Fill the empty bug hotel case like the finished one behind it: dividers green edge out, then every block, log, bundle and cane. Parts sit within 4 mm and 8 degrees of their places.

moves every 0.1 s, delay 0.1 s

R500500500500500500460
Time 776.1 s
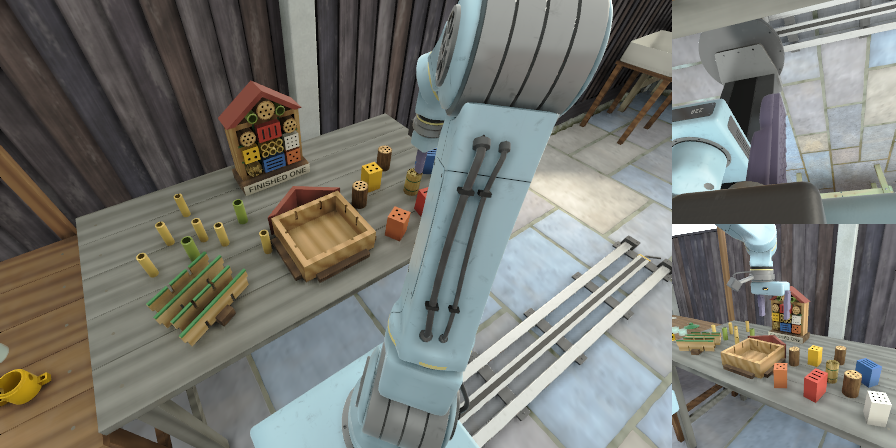C548 R546611390501600500585499553072e534525316

R497501499500501500460
R492503497500502500460
R482506494500504500465
R471509491500507500500
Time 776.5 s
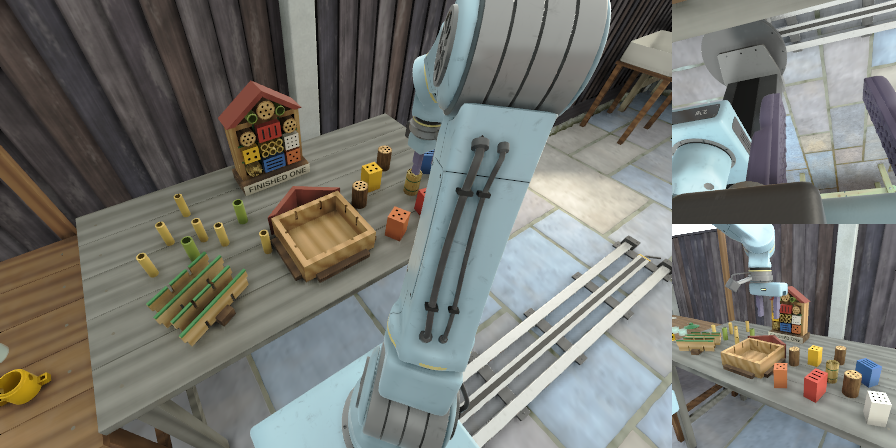C548 R543612389500600500586499551038e533525316

R460513487500510500500
R452517484500512500500
R446519482500514500500
R444519482500514500500
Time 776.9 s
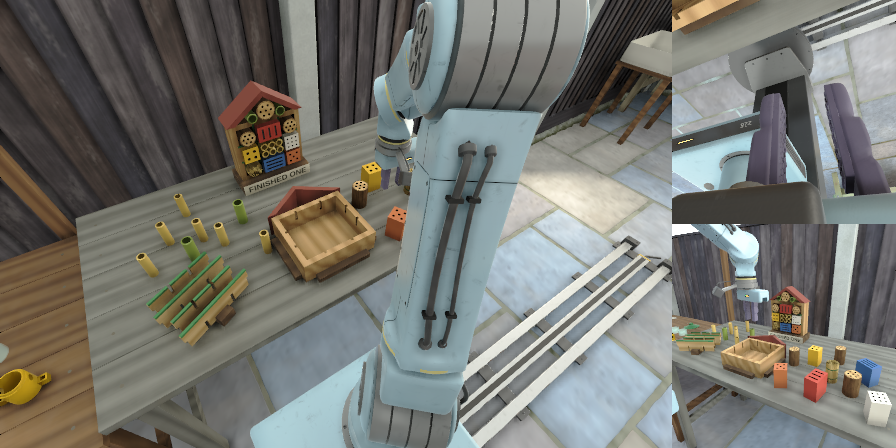C548 R524619383500600500593499537024e528524313

R443519481499514500500
R443519481499515500500
R445519482500515500500
R444519482500514500500
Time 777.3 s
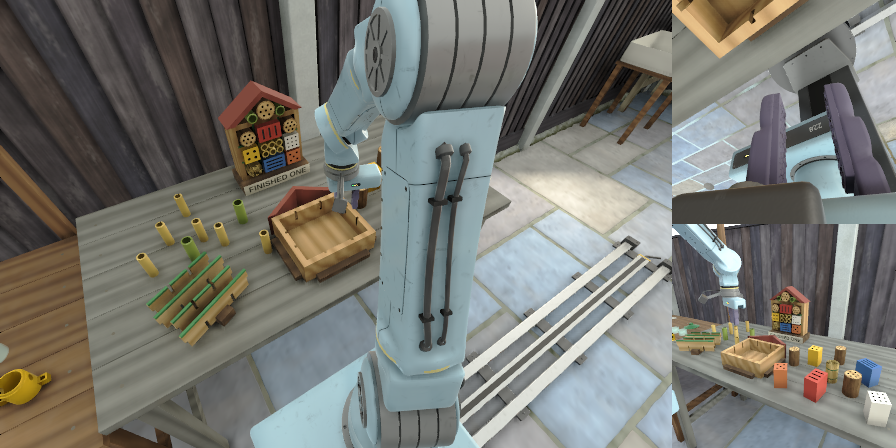C548 R499627374501600500599499516024e519524314

R444519482500514500500
R444519482500514500500
R444519482500515501500
R444519482500515501500
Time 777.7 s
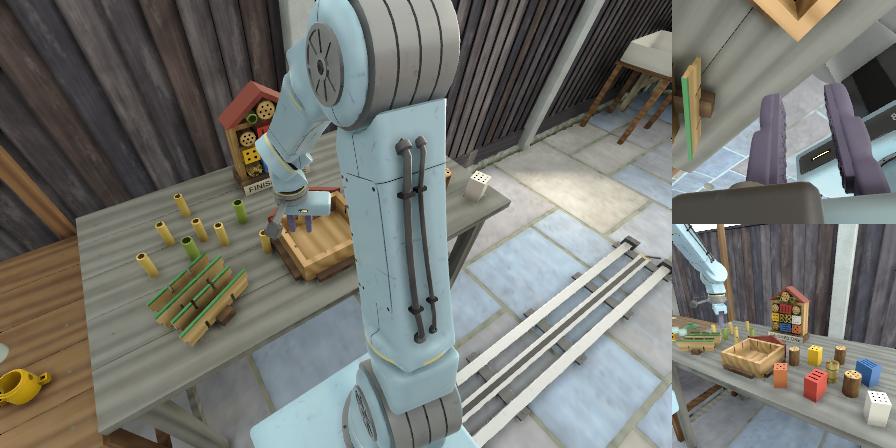C548 R474636366501600500600499494024e508526317

R443520481500514500500
R444519482500514500500
R444519482500515500500
R444519482500515500500
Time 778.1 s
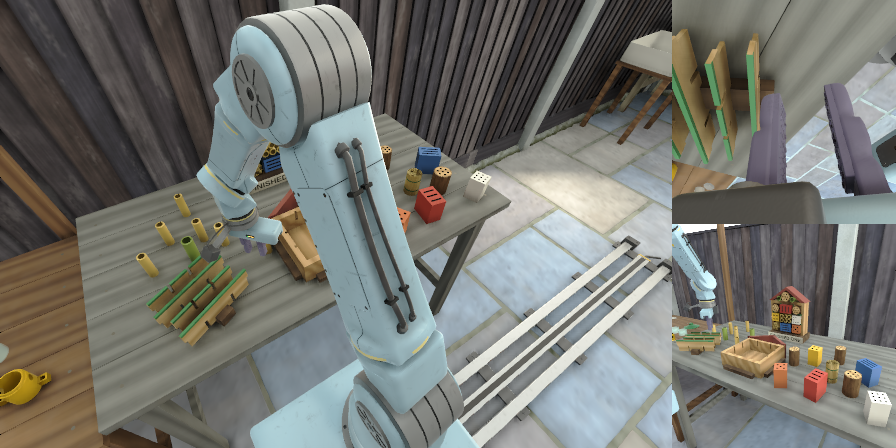C548 R449644357500600500596500472024e492532320

R446518483500513501500
R449517484500512501500e465519499
R458515486500510500500e470517499
R468514489500507500500
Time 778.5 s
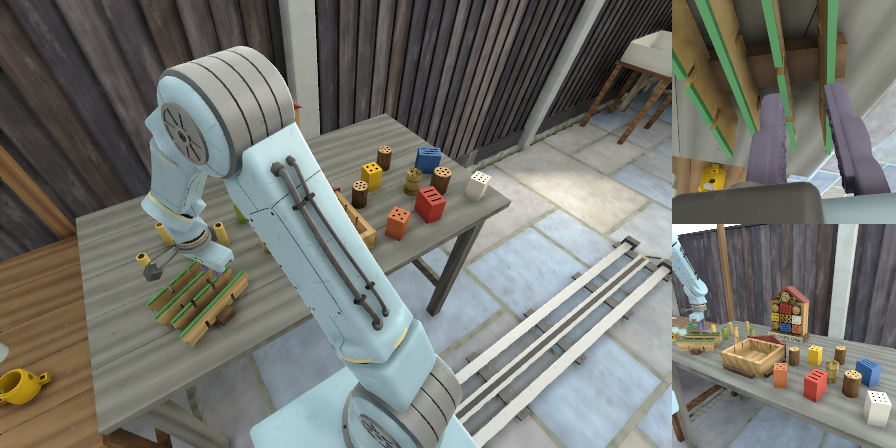C548 R426652350500600500589500454024e475540320

R478512493500505501500
R487509496
R494505499
R498502500
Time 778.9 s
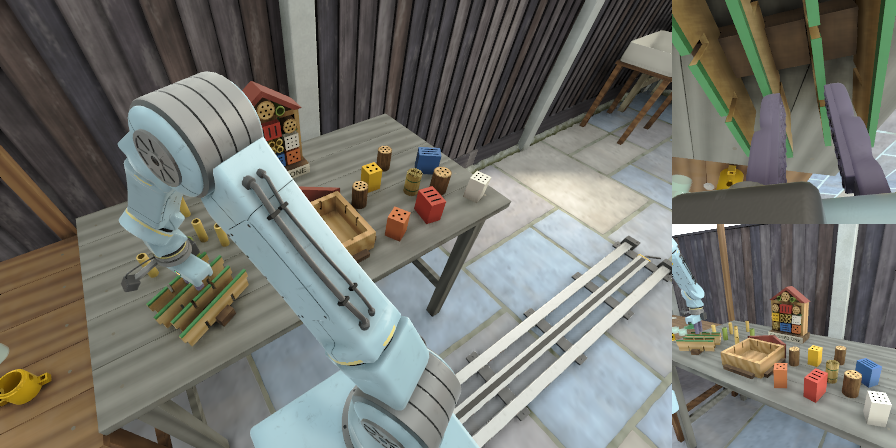C548 R417657347500600500586500449024e466546319

R500500500
hold
hold
R502501499
R505504497
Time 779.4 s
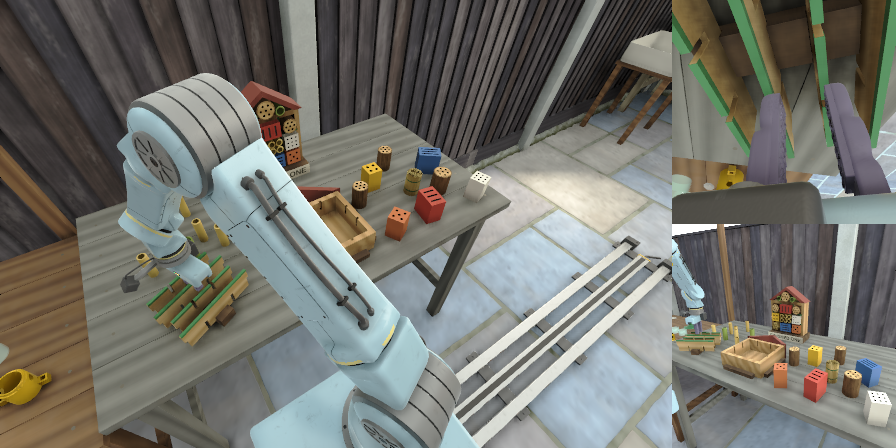C548 R418658347499600500586500449024e466546320

R508509495501500499500
R511514494
R509518495
R505519498
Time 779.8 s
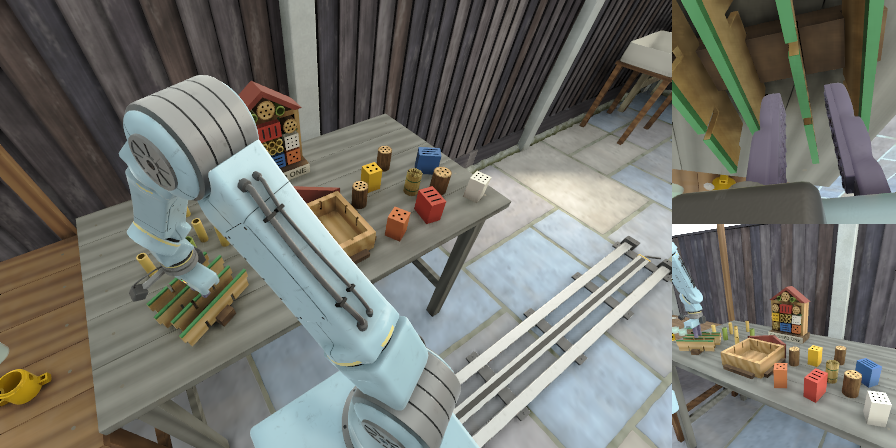C548 R421663345500600501586500449024e464547320

R502516499
R502511499
R502506499
hold
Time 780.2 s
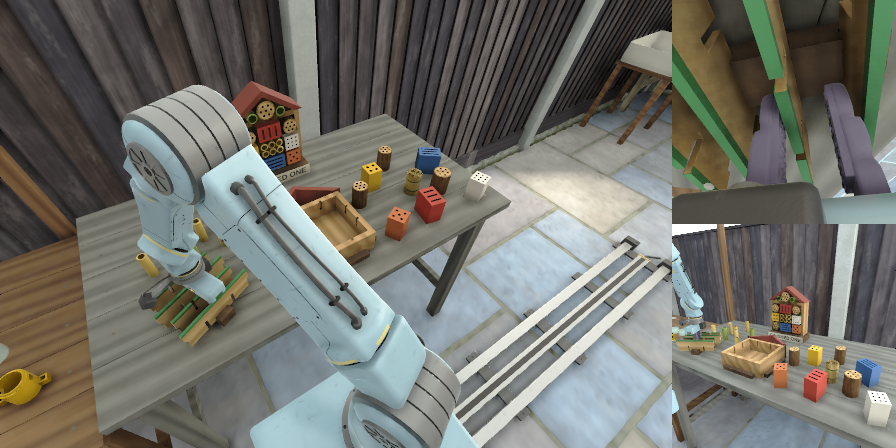C548 R422668344500600501586500449024e462550321

hold
R500500500500500500476
hold
hold
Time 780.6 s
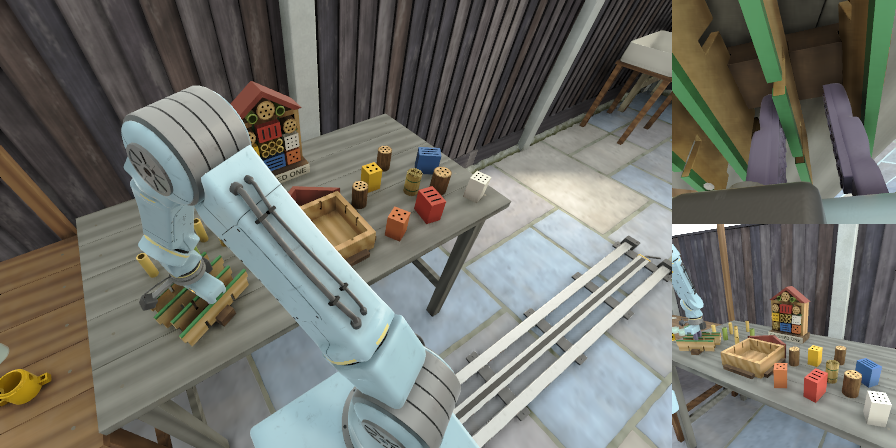C548 R422669344500600501586500449019e462550321

hold
hold
hold
hold
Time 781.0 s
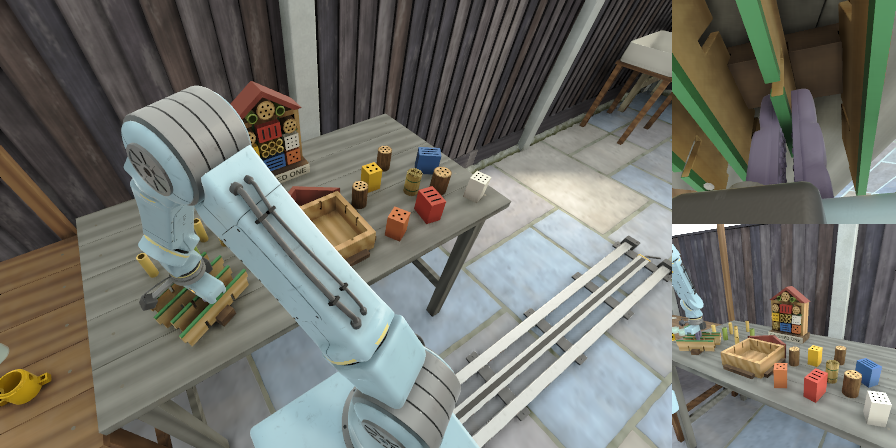C548 R422669344500600501586500449005e462550321

hold
R500495500
R500488500
R500478500
R500469500500499500500
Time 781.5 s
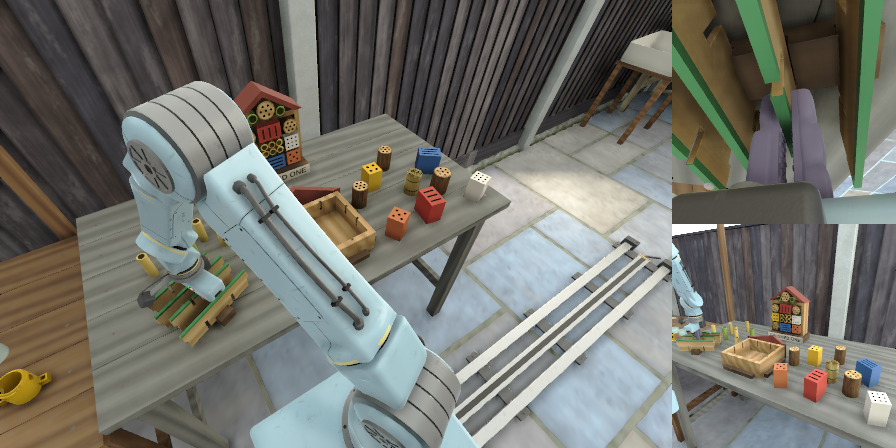C548 R422665344500600501586500449005e463548320

R503465502500498500500
R508468506499496499500
R516478513499492499500
R525488521498486499500
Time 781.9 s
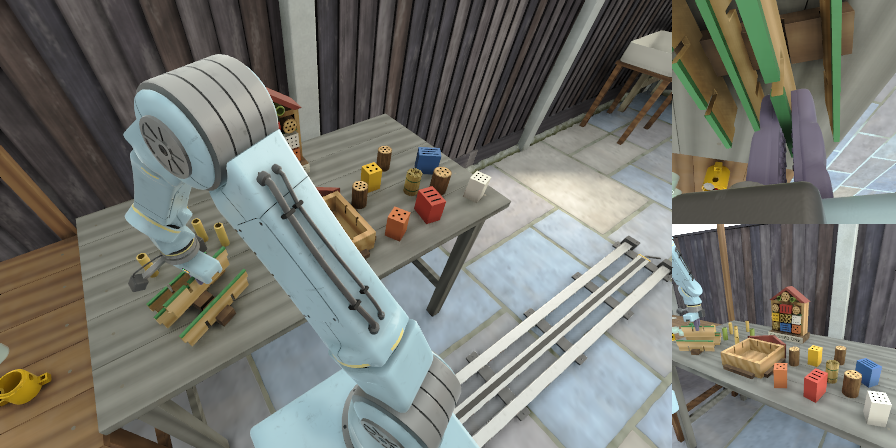C548 R425651346501600500589499454005e471541317

R535495528498481498500
R542498534498478497500
R545499535498477497500e528500524
R546500537498476497500
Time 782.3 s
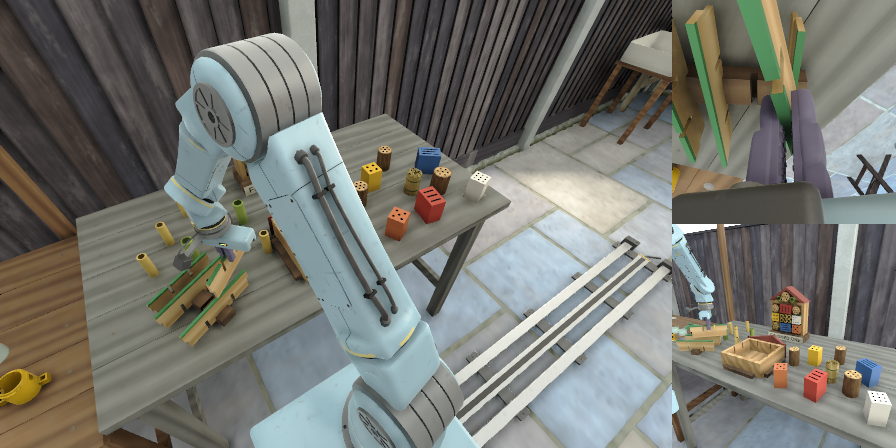C548 R441649359505600498598495481005e481538324

R548499538499475496500
R546499536499475496500
R545499537499476496500
R544500537500477497500
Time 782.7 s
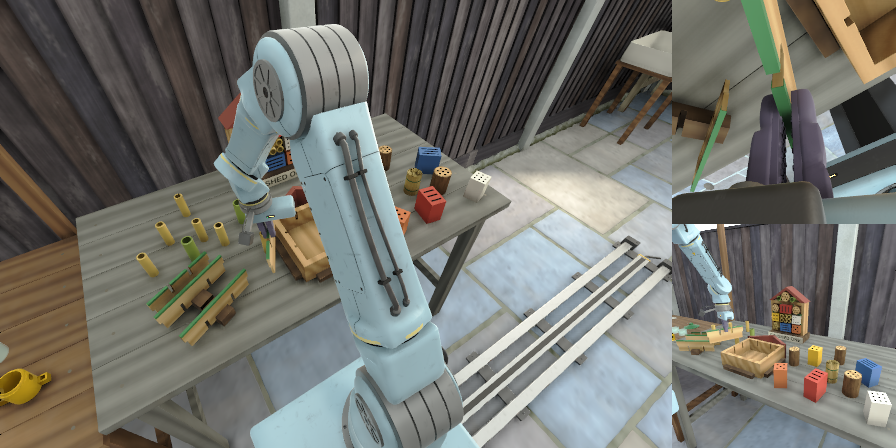C548 R462648376511599499598490519005e493539333

R539499532501479497500
R534499527501481497500
R525504521500486498500
R517508514500491498500
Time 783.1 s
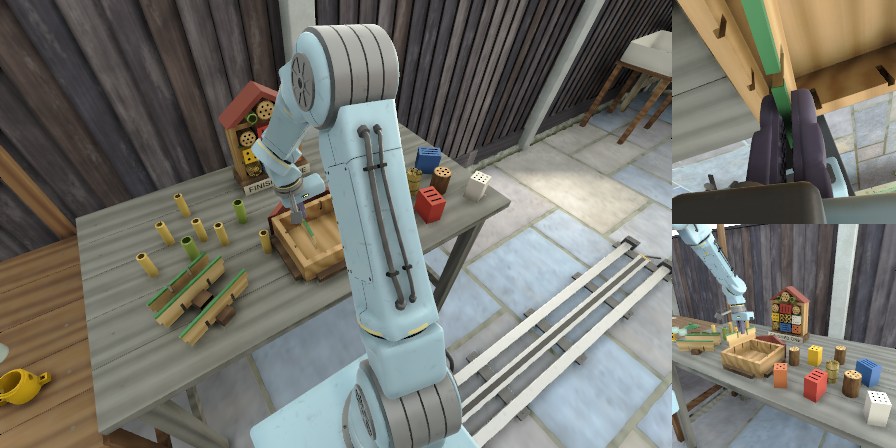C548 R479649390515599503586486549005e503540340

R509509508501495499500
R503508503
R501505500500500500500
R500502500
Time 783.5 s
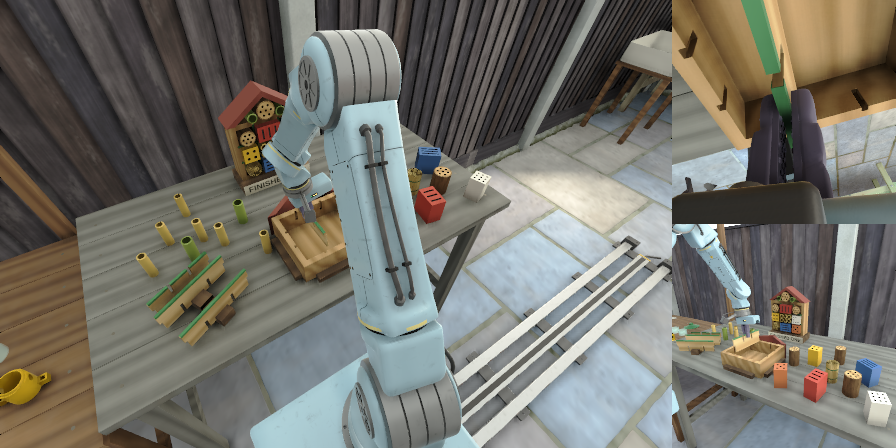C548 R482652392516599504583484553005e503542342

hold
hold
R500502498
R500503497500499500500
R499504498500499500500
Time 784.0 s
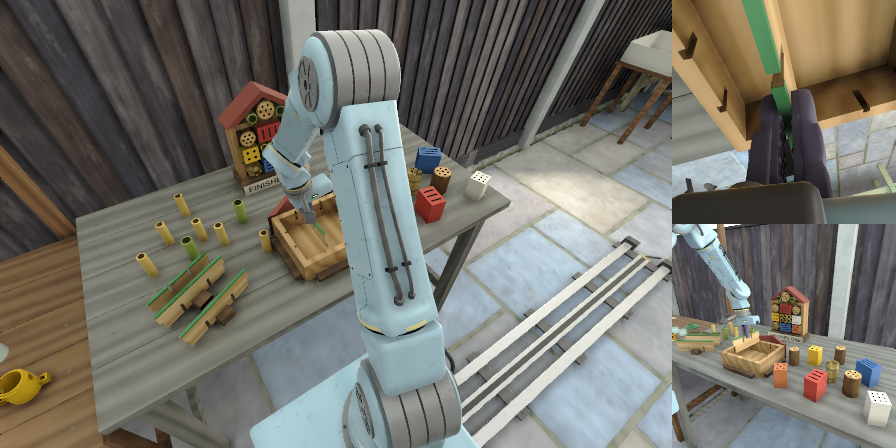C548 R481652392515599505583484553005e503542342

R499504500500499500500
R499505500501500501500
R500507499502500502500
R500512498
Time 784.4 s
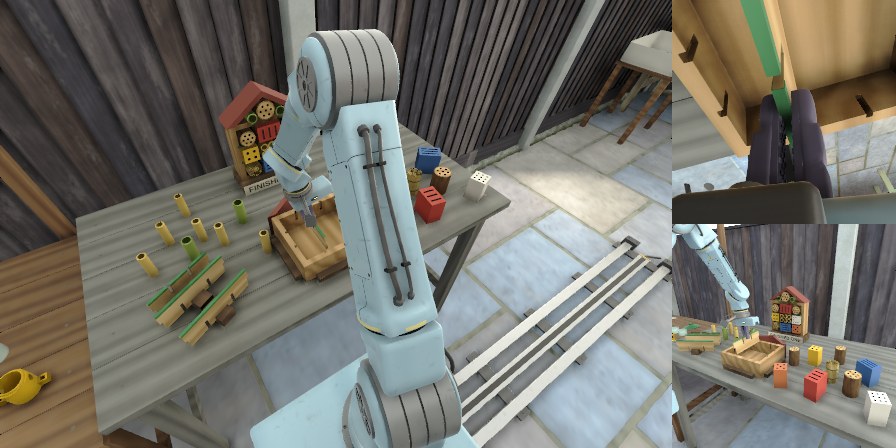C548 R481654392514599508583484553005e503542342

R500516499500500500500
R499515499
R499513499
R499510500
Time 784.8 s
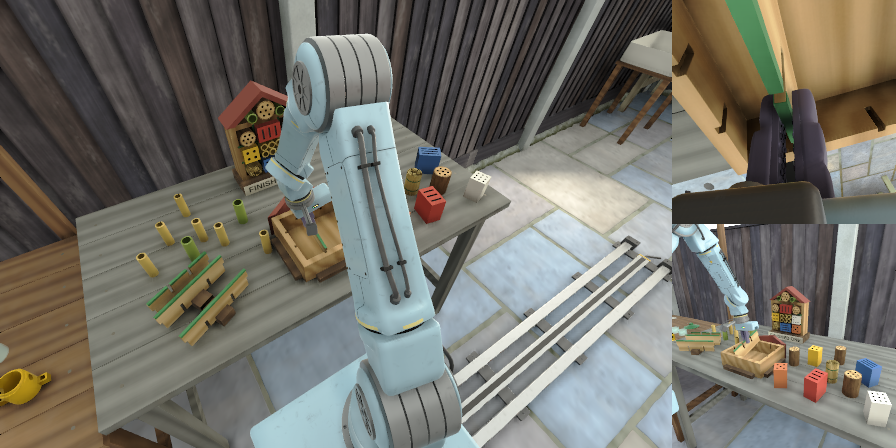C548 R481659391513599509584484552005e501544344

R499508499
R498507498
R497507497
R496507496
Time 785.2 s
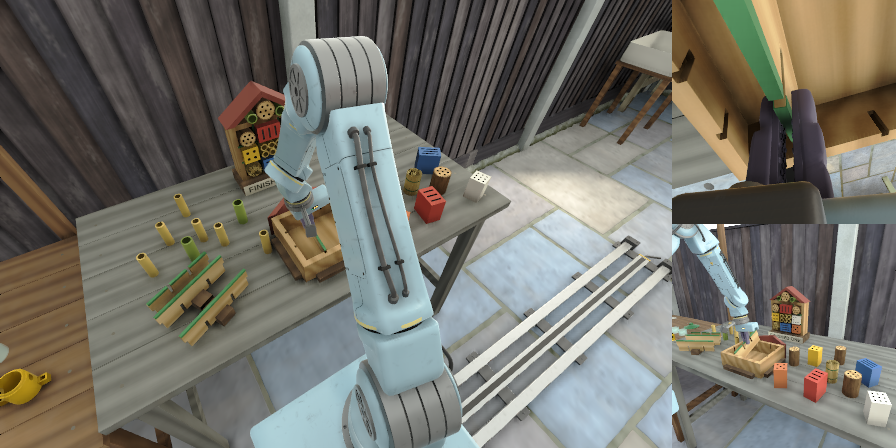C548 R481660391513599510584483552005e500544344

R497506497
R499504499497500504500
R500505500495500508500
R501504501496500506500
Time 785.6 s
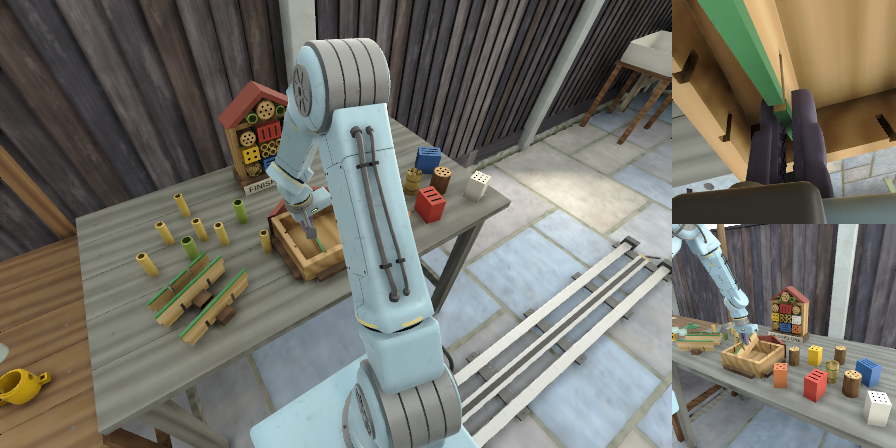C548 R480661391508600506584490553005e504545346

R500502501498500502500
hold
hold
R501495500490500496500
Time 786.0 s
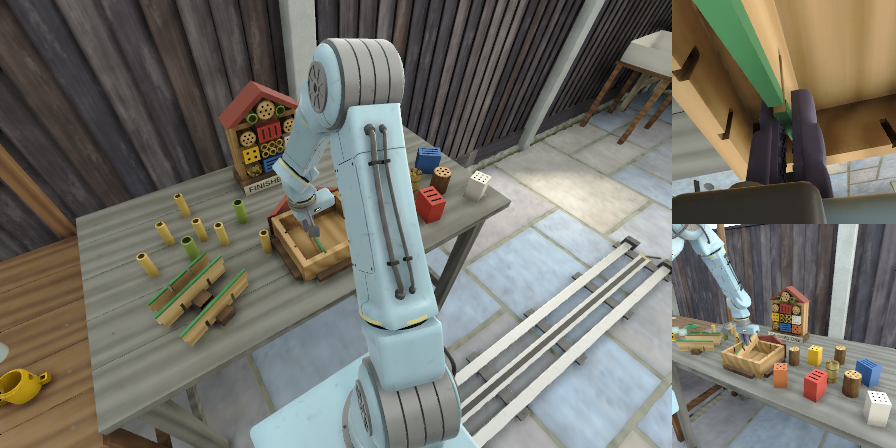C548 R481661391506600505584492553005e505546347

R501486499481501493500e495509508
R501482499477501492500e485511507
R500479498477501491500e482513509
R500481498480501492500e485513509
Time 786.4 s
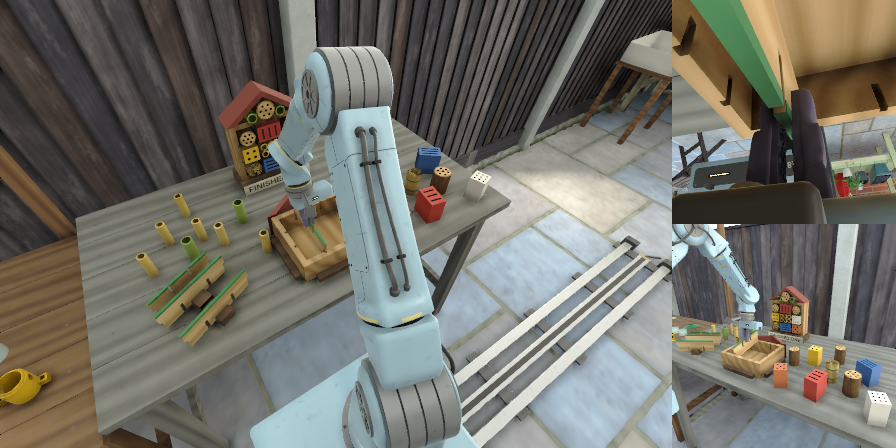C548 R481655390516596478584498554005e503549350

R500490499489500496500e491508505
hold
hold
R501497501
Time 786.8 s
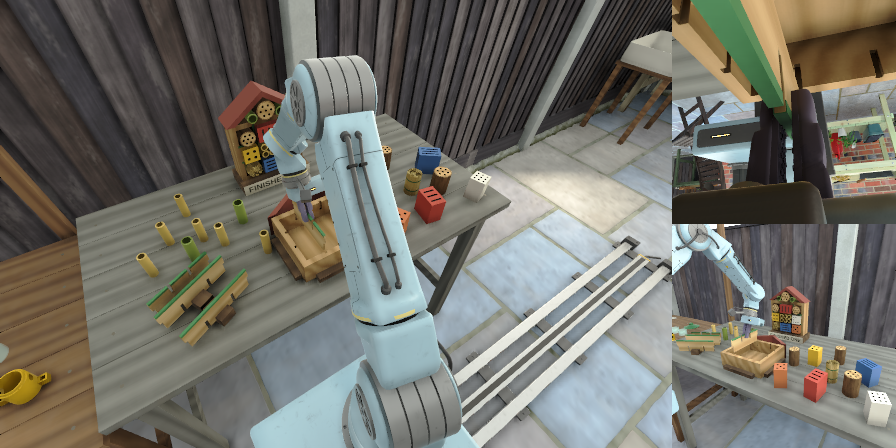C548 R481652390521591465584501554005e499552352

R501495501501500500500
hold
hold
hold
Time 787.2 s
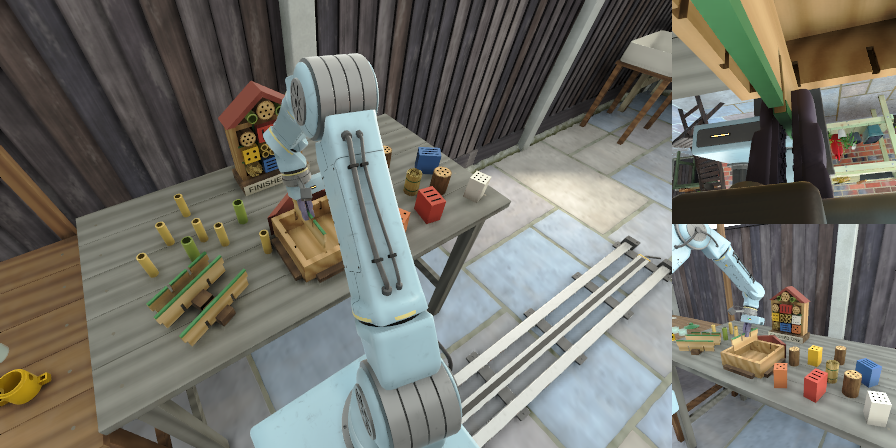C548 R482651390521592466584500554005e499552351

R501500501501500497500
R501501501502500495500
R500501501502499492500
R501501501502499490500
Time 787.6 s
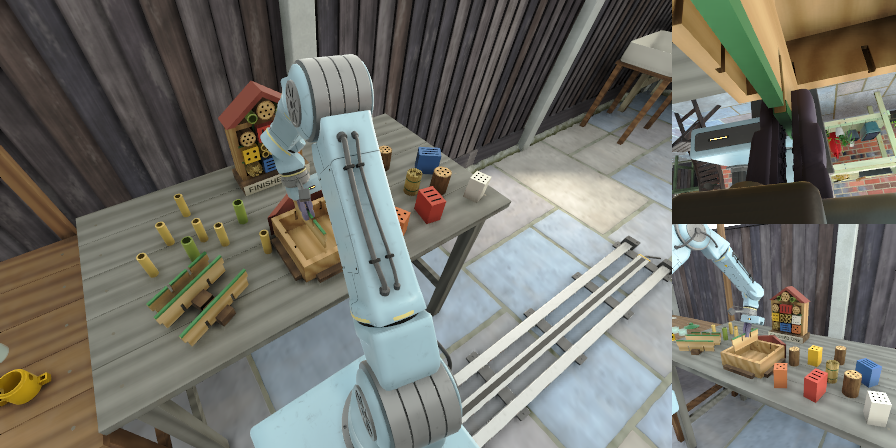C548 R482651390526591468584495554005e498552351

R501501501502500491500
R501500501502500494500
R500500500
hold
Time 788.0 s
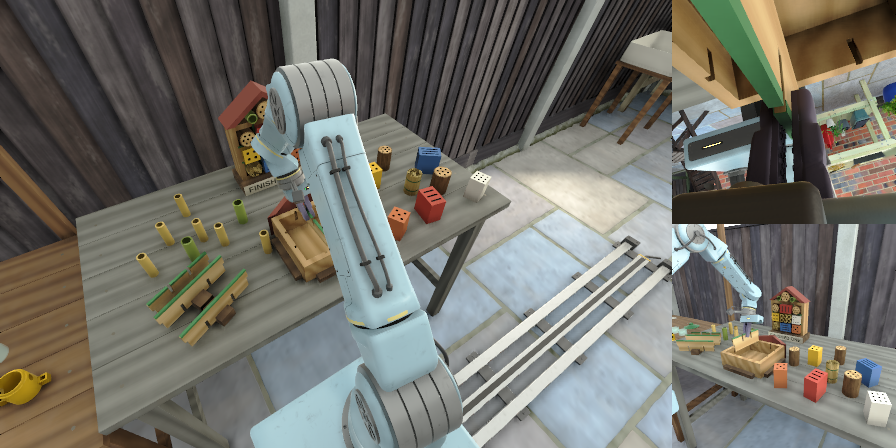C548 R482651391536588470583484554005e492553350

hold
hold
R500504500
R500507500499500501500
R499506501500500501500
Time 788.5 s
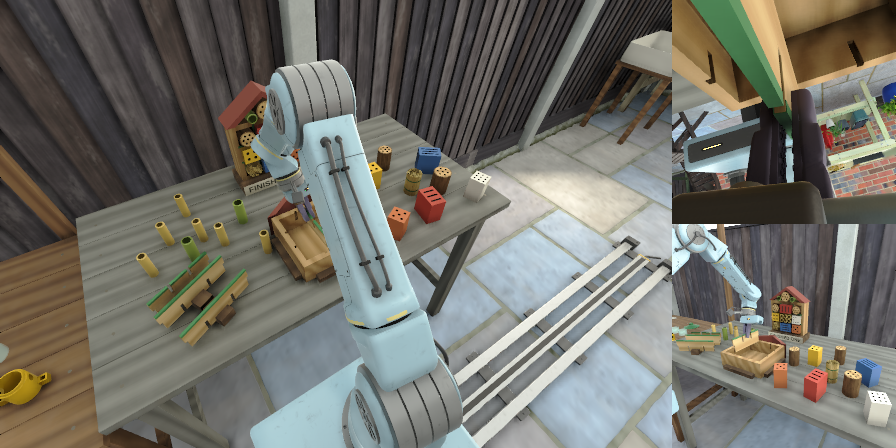C548 R482653391536588470583485554005e492554351

R499504502502500501500
R499504500503500502500
R500506499503500502500
R500510499
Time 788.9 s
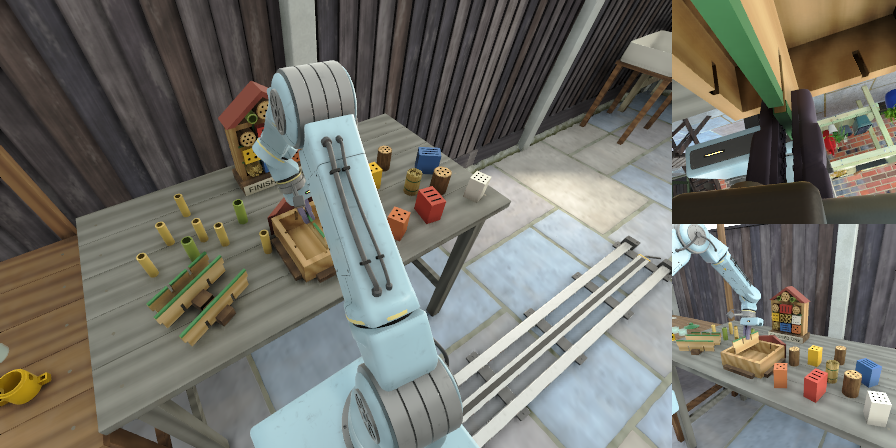C548 R482654391534590473583485553005e492554351

R500514499501500500500
R500513499
R500510499
R500508499
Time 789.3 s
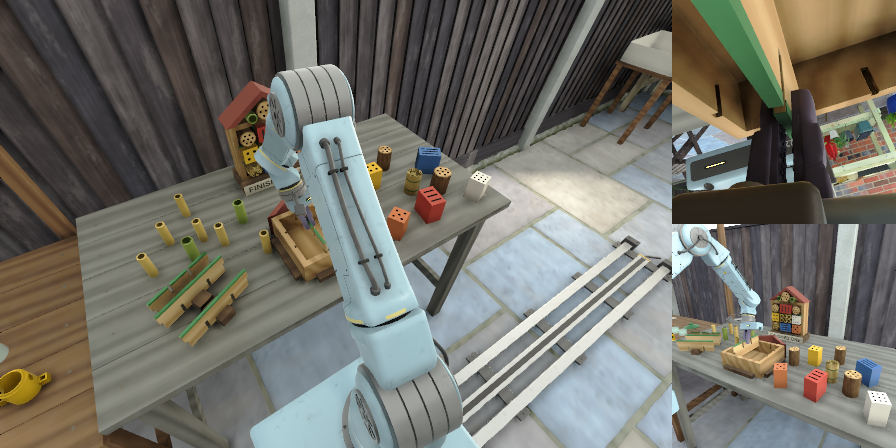C548 R482660390534590474583484553005e491556352

R500505499
R499502499
R497502499
R496503498
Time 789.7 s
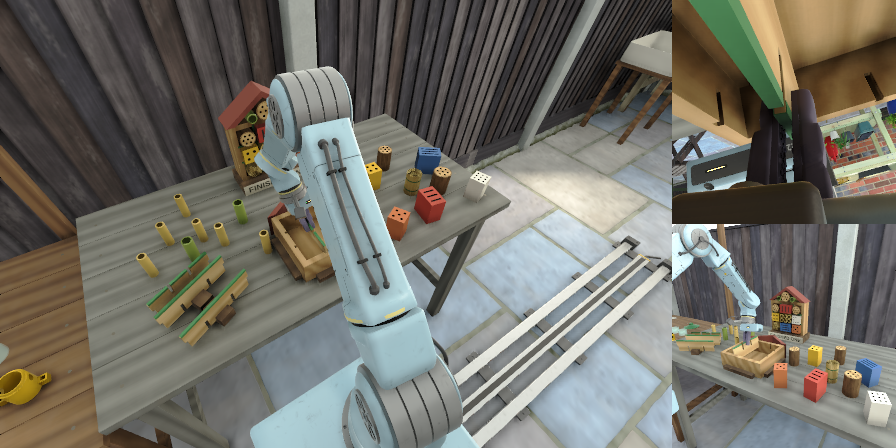C548 R481661390534590474583484553005e491557353

R497503498499500501500
R499503499497500505500
R501502500496500508500
R501502501497500506500
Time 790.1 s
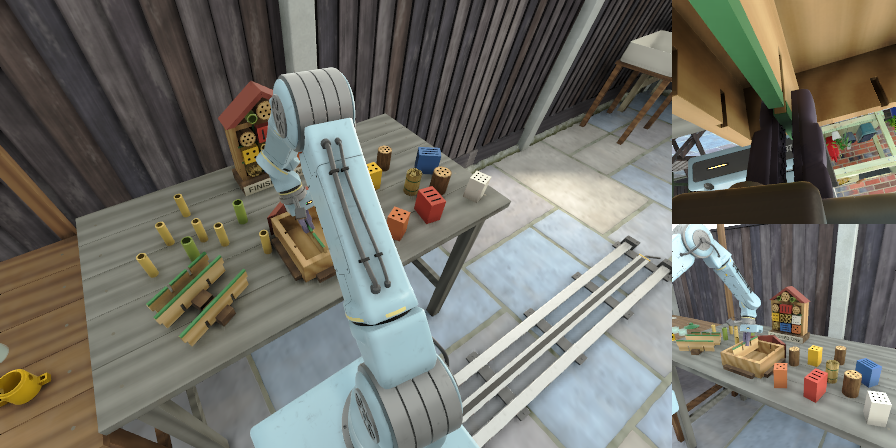C548 R481662390530591471584489554005e492557354

hold
hold
hold
R500502500499500502500
R500505500498500504500
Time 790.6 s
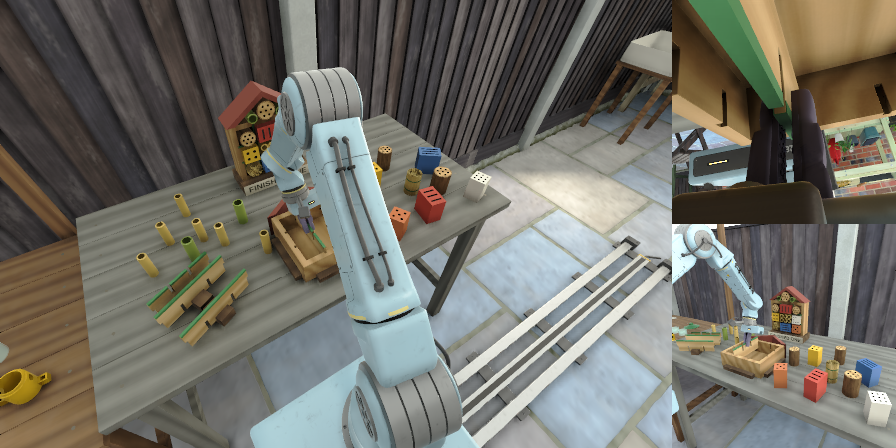C548 R481663390527592470584493554005e495557355

R501508500498500504500
R500510500498500503500
R500510500
R500509500500500500510
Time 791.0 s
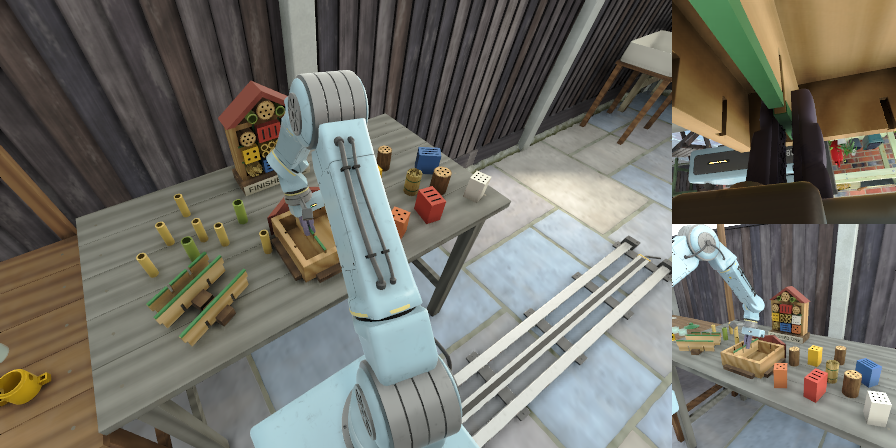C548 R481667390522592467584500554005e497560358

R500505500500500500500
hold
hold
hold
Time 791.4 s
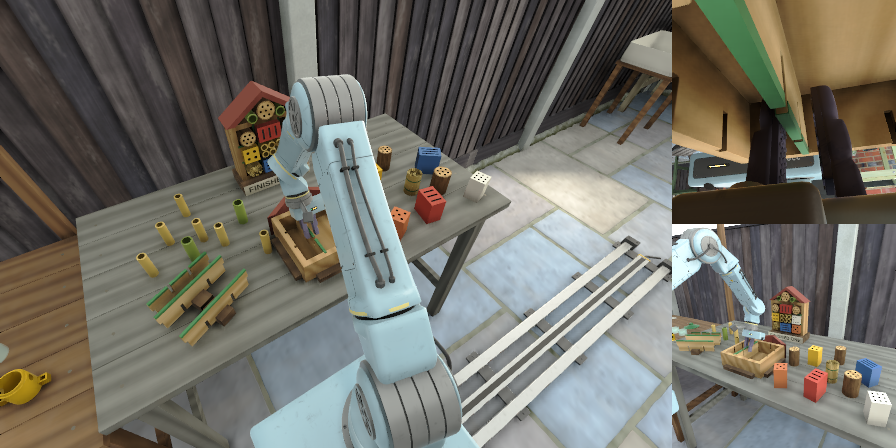C548 R481668390521592467584500554016e497561358

hold
R500495499
R499488499
R498479499
R496473499500501500508
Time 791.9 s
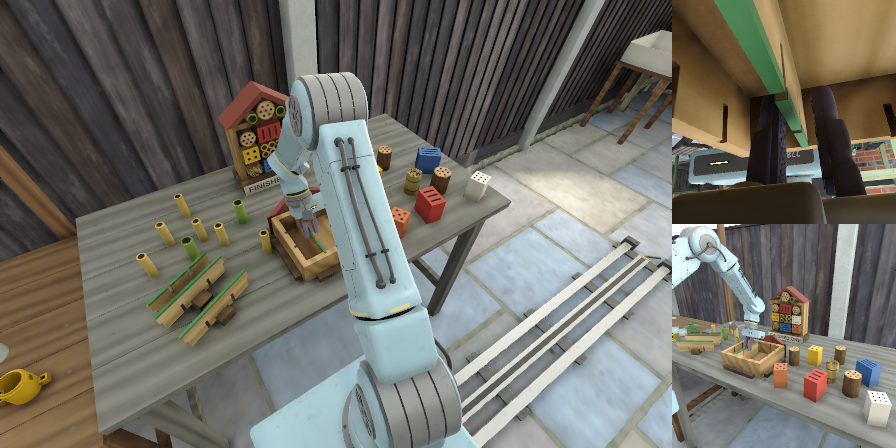C548 R481666390521592467584500554016e497559357

R489476495501505501500
R479483492503508501500
R466491487505513502500
R455497482506517503500
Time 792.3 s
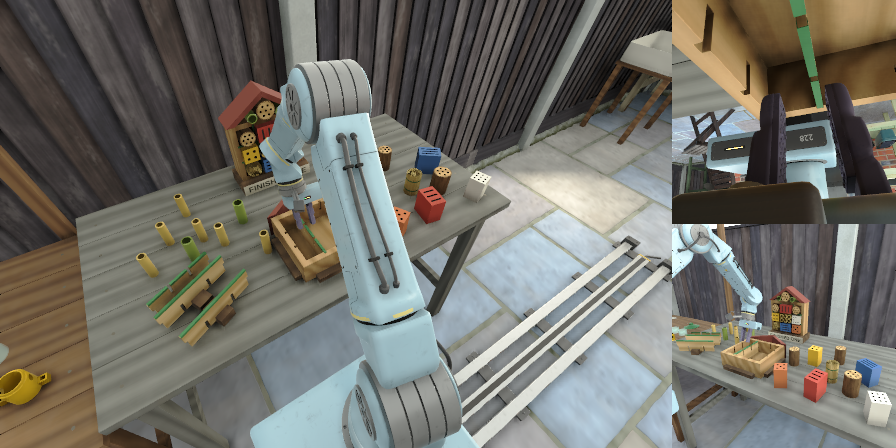C548 R474656387517593468589499546024e495552350

R449499480507520503500
R445499479507522502500
R445499478508522501500
R445499478508522501500
